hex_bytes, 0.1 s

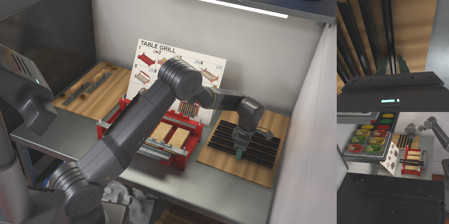R 345 958 948, 0 100 0, -42 0 -91, 30. Base. Camera 982, 4 62 78, 100 -6 0

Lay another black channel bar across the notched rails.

7FE8028068127DD800FF8800800800
